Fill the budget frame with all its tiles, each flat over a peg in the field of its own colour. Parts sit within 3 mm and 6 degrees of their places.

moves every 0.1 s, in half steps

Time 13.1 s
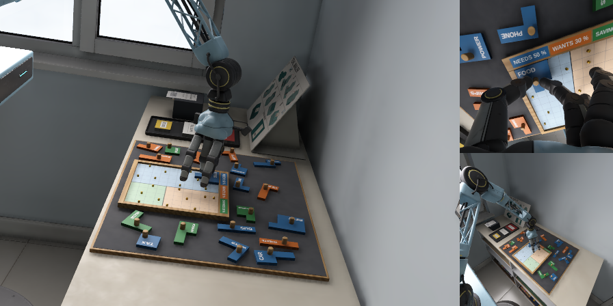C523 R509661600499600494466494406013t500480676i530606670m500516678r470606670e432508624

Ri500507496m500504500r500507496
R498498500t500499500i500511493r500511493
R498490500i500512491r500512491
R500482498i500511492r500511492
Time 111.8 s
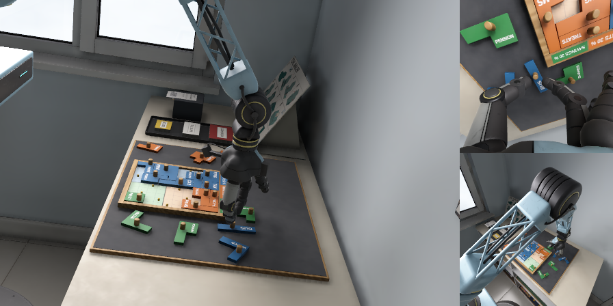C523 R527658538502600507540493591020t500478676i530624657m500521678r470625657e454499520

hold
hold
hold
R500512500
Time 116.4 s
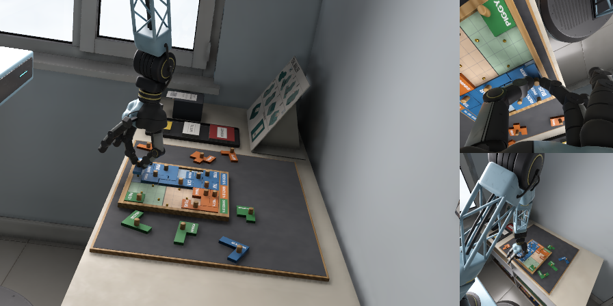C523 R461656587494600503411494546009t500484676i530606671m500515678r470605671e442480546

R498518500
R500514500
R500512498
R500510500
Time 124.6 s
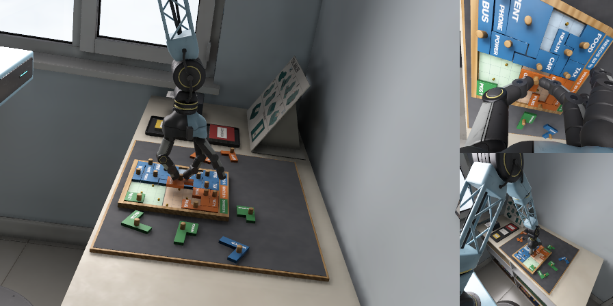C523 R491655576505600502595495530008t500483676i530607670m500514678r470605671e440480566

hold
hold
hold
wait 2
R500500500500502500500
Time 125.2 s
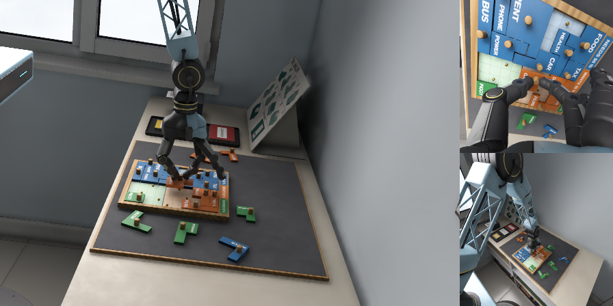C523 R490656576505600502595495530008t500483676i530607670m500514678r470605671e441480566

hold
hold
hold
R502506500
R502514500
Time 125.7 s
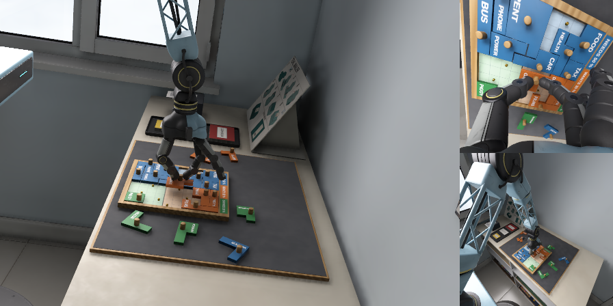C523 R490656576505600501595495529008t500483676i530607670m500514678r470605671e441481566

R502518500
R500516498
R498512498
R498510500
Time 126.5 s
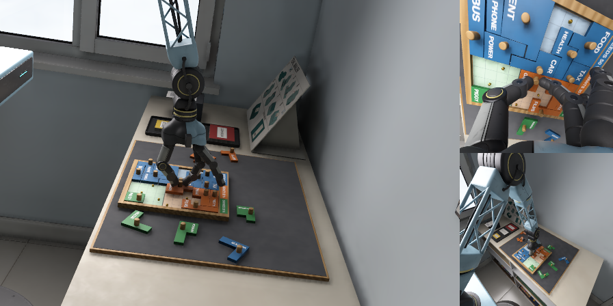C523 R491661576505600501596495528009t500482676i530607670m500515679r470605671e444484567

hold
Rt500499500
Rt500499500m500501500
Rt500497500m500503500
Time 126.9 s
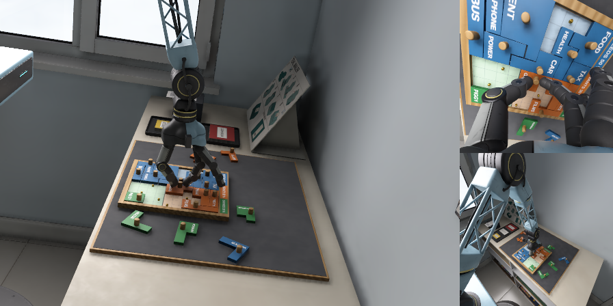C523 R491661576505600501596495528012t500481676i530607670m500516679r470605671e444484567

Rt500495500i500506496m500505500r500506496
Rt500496500i500511492r500512492
Rt500498500i500513490r500513491
R500498500i500511491m500501499r500511492
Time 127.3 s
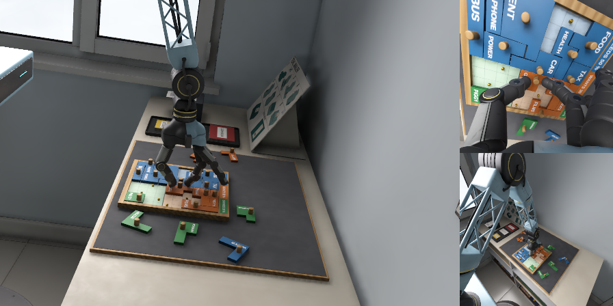C523 R491661576505600501596495528020t500477676i530616664m500521679r470615664e444484567

R500490500i500507494m500500499r500508494
R500482500i500504496r500506496
R498472500i500503498
R500468502r500501499
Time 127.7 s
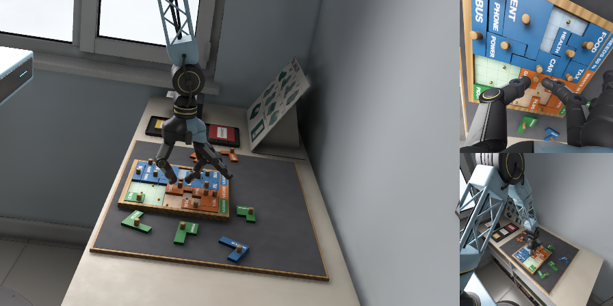C523 R491658576505600501596495528020t500477676i530624657m500521678r470624657e442482566

R503472512500498500500
R505482526500496500500r500502498
R510490550500494500500
R513496571500492500500
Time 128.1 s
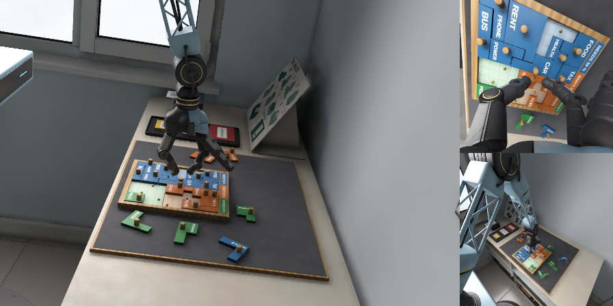C523 R492654581505600502595494531020t500477676i530625657m500521678r470622659e439480569

R518500593500488500500
R521500605500488498500
R523500609500486498500
R521500611500486498500
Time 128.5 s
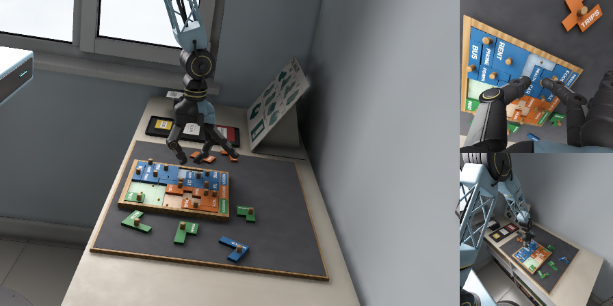C523 R496654601506600502592494538020t500477676i530625657m500521678r470622659e439483581

R521500611502486500500
R521500609502486500500
R521500601502488498500
R518502591500488498500
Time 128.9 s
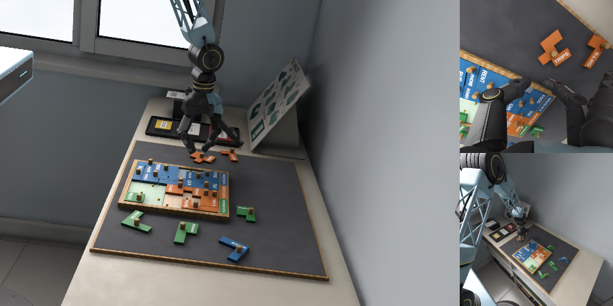C523 R500654623506600503588494547020t500477676i530625657m500521678r470622659e439488592

R513510573500492498500
R511518556502494500500
R508522534502496500500
R505518518
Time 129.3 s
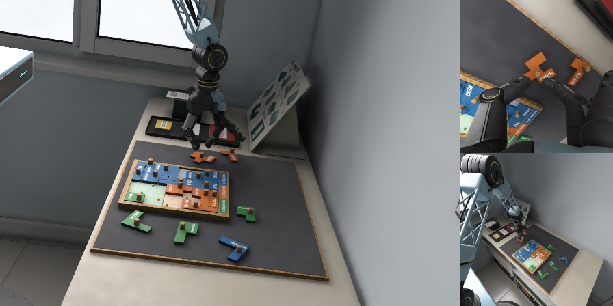C523 R502657635505600503586494551020t500477676i530625657m500521678r470622659e440493598

R502510508
hold
R500500500
hold
hold
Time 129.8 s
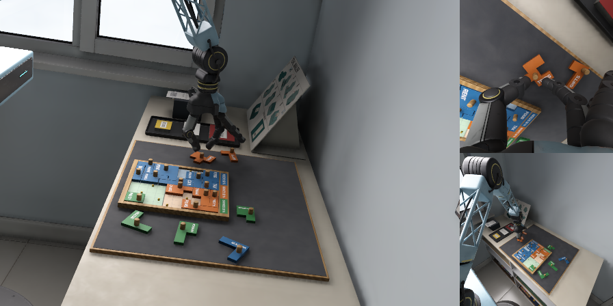C523 R503658636506600503585493552020t500477676i530625657m500521678r470622659e440495599

hold
hold
R500512500500498500500
R500524498
R500528498
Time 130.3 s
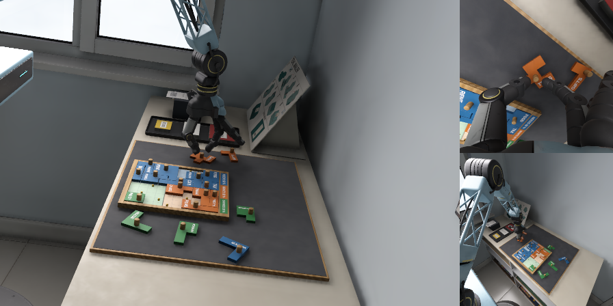C523 R503661636506600503585494552020t500477676i530625657m500521678r470622659e441496600

R500522500t500503500m500499500r500502498
R498516500t500506500m500495500
R500510500
Rt500506500m500495500
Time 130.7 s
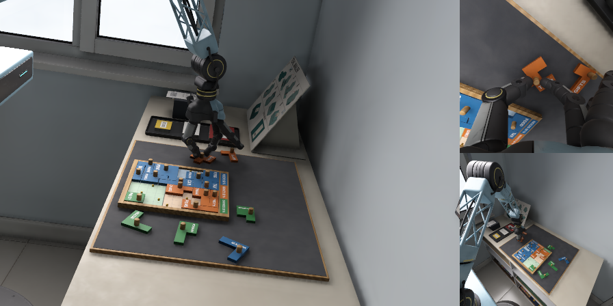C523 R502664636506600503585494552012t500482676i530625657m500517678r470622660e443498600

Rt500506500m500495500
Rt500502499m500498499
Rt500504498i500497503m500494498r500500499
R500498500i500494505r500497502
R500490500t500505499i500492506m500493498r500496503
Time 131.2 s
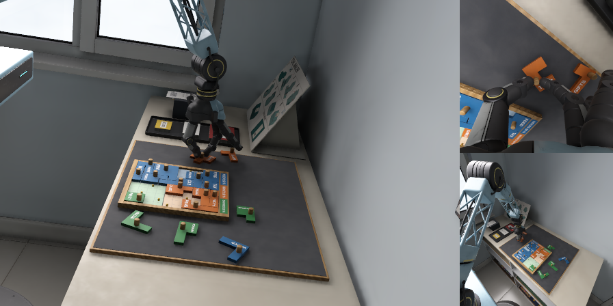C523 R502664636506600503585494552009t500483676i530620661m500515678r470616665e443498600

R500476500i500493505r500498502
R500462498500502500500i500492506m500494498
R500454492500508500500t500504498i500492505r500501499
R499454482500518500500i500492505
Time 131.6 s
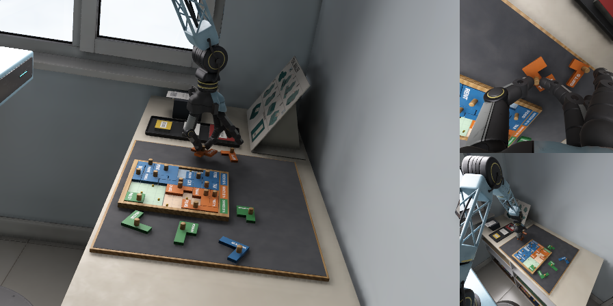C523 R503656635506600503587493549009t500484676i530610668m500515678r470614666e440494599

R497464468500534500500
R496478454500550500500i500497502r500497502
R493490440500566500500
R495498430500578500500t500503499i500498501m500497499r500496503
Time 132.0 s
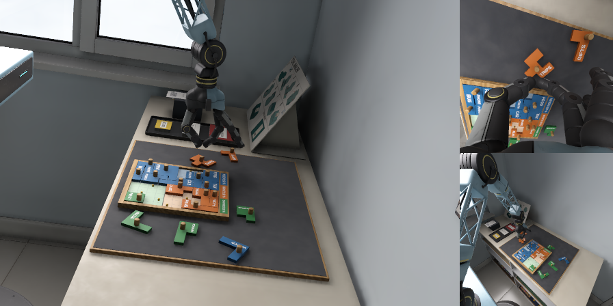C523 R502652625507600501599493513000t500487675i530606670m500510676r470612667e435489599

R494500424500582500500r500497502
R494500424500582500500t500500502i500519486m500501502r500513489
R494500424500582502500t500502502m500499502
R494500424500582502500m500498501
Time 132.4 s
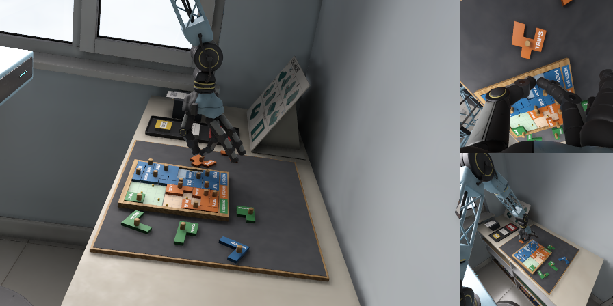C523 R500652610506600497590494456000t500488676i530622659m500510678r470622659e432487600

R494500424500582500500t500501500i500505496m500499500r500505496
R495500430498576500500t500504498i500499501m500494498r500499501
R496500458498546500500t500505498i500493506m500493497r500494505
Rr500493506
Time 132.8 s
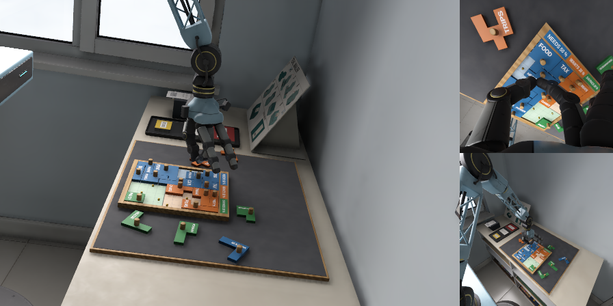C523 R500652599504600495563493423000t500489676i530621660m500509678r470620660e431487602

Rt500503499i500492506m500496498r500492506
R500500500500500500500i500493505r500494505
R500500504500494500500t500500499i500498502m500499499r500498501
R503502512500486500500t500493500i500505496m500506500r500505496
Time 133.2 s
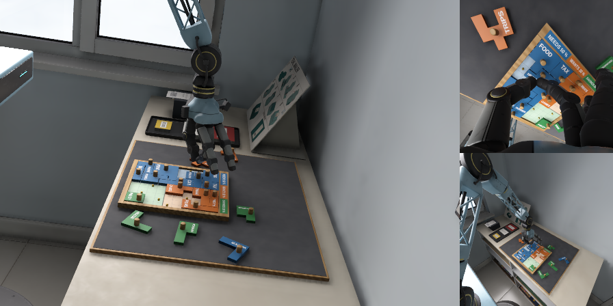C523 R500652599504600495565493425000t500489676i530615665m500509678r470615665e431487602

R503504528500472500500t500489500i500510492m500511500r500510492
R504508542500458500500t500490500
R507506556500444500500t500493500
R507504564500436500500i500502498
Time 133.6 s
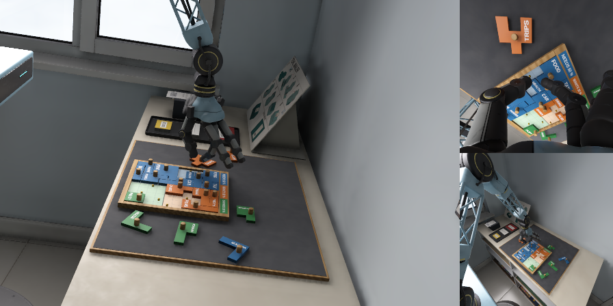C523 R501654608505600496586493449018t500478676i530624658m500520678r470624657e432488602

R509500570500432498500
R509498568500430498500
R509498564500434500500
R509500558500440500500
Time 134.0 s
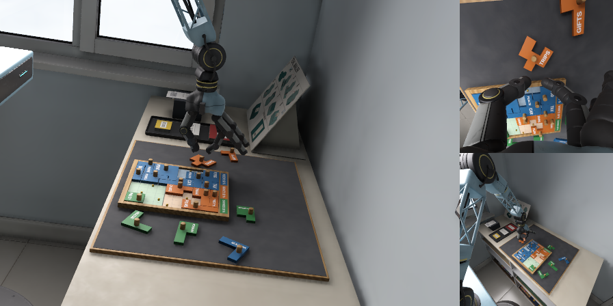C523 R503653622507600499600493494019t500477676i530624657m500520678r470624657e434489601

R506510548500452500500
R504518536500464500500
R503522524502476500500
R503518514502486500500
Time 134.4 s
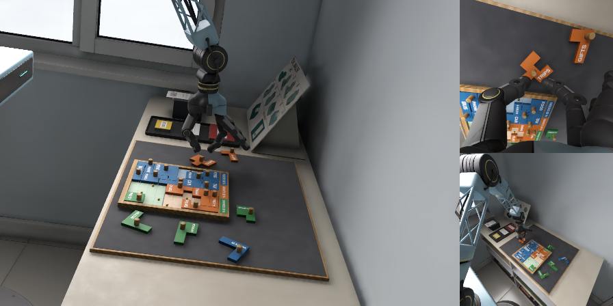C523 R504657629507600501598493518019t500477676i530625657m500520678r470624657e437493601

R500510506502494500500
R498506502500498500500
R500502500
hold
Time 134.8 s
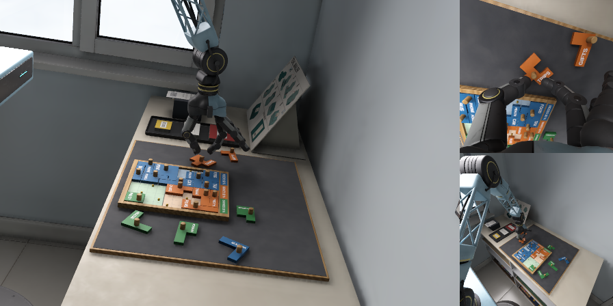C523 R504658629507600501598493519019t500477676i530625657m500520678r470624657e438494601

hold
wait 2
R496512502
R492524502
R492530502
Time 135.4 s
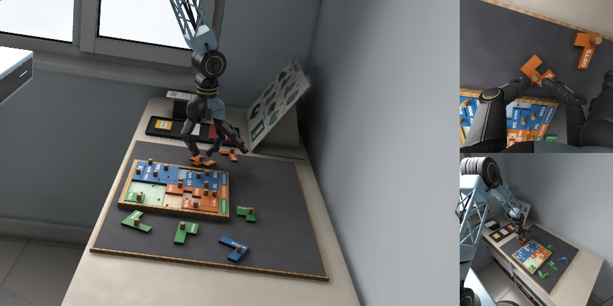C523 R503661629507600501598493519019t500477676i530625657m500520678r470624657e439495602

R496524500t500501500m500499500
R498514500t500505500m500496500
R500508500
Rt500505500m500496500
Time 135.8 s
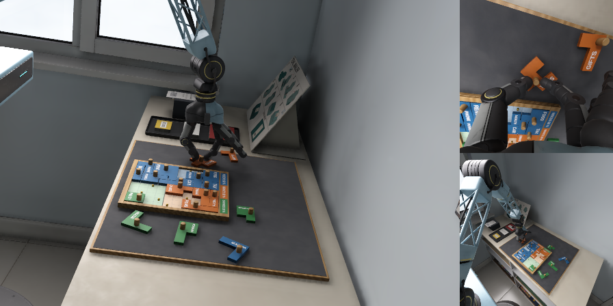C523 R502664630507600501598493519012t500481676i530625657m500517678r470624657e440497603

Rt500504500m500496500
Rt500504500m500495500
Rt500501500i500499501m500497499r500499501
R500496500t500503498i500494505m500495497r500494505
R500490500i500493506r500493506
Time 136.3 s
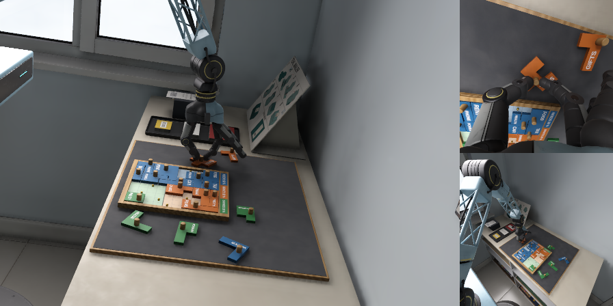C523 R503663630507600501598493519009t500483676i530621660m500515678r470621660e440497603

R500476500t500505498i500492506m500493498r500492506
R500464498t500505499i500492506r500492506
R500454492500508500500i500492506r500492505
R497454482500518500500i500493505r500492505
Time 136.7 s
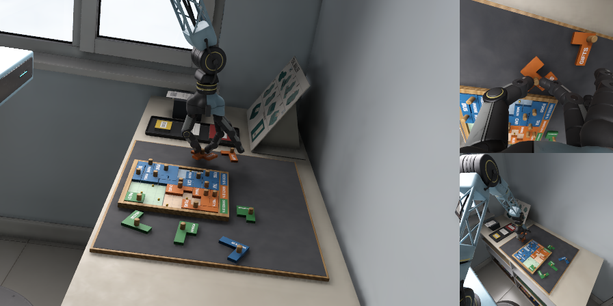C523 R502656629507600501598493516008t500483676i530612667m500515678r470611667e437493601

R496464466500536500500i500493505r500493504
R498478452500552500500
R495492436500570502500
R495496428500580502500
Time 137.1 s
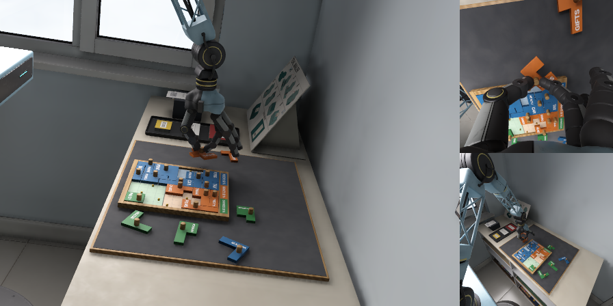C523 R502652618506600498597493476008t500483676i530606671m500515678r470606670e433488601

R492498424500586500500
R492500422500586500500
R492502422500586500500
R494500422498586500500
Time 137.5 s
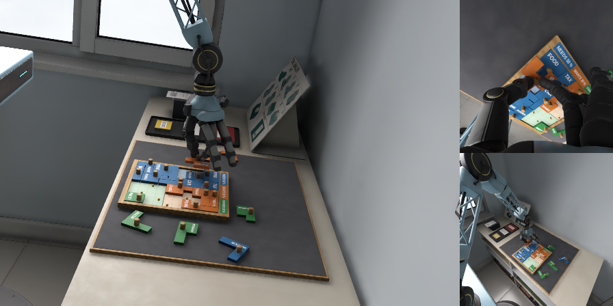C523 R500652603504600495566494425008t500483676i530606671m500515678r470606670e431488603

R494500422498586500500
R494500424500586500500
R494500422500586500500
R494500420500586502500
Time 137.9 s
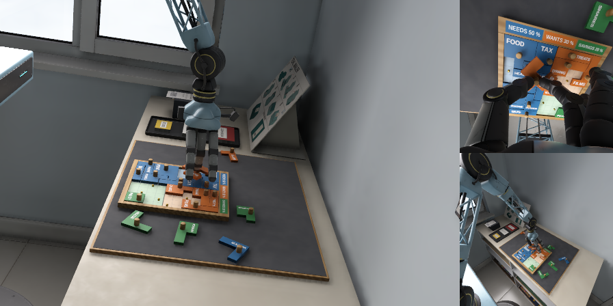C523 R499652587501600493511493401008t500483676i530606671m500515678r470606670e431489604

R492500422500586502500
R494500422500584500500
R495500428498578500500
R495500434498572500500e512518507
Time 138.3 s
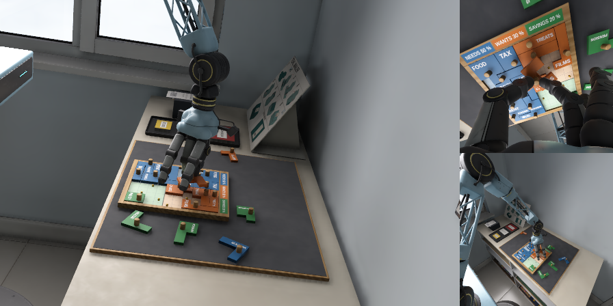C523 R498652572497600494455493411008t500483676i530606671m500515678r470606670e434491604

R496504448500558500500e512518507
R496508458500544500500e514516503
R499514474498528500500e514516499
R499516484498516500500e514514499
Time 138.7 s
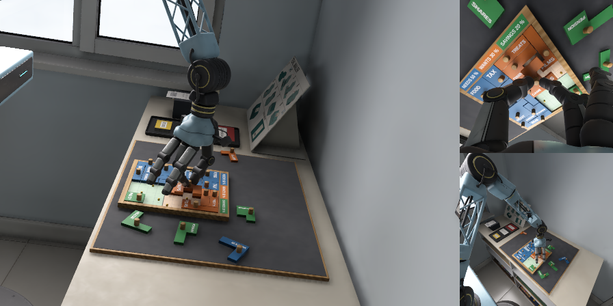C523 R497654565495600495431493428008t500483676i530606671m500515678r470606670e437494604

R500514494500508500500e510512502
R500508496e506506500
hold
hold
